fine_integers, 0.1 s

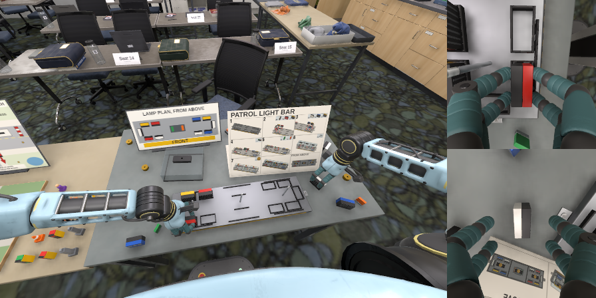R 388 -470 918, 0 0 -100, -41 91 0, 67, tips 19 -41 131, 19 42 132, -19 41 131, -19 -42 131. L 303 94 901, 1 -26 -97, -100 -1 -1, 21, tips 19 19 130, 19 -18 130, -19 -18 130, -19 18 130. Base. Camera 127 -12 1535, 60 -9 -79, -15 -99 0
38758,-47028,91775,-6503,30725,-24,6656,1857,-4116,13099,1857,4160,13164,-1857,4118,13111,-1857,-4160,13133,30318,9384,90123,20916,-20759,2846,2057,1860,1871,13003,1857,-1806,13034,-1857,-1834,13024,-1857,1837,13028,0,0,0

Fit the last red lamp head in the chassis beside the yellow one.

38675,-46991,91380,-6504,30724,-23,5155,1857,-2916,13099,1857,3060,13164,-1857,2918,13111,-1857,-3060,13133,30334,9401,90092,20915,-20762,2859,590,1860,849,12656,1857,-134,12398,-1857,-168,12393,-1857,206,12379,-20,-21,-2
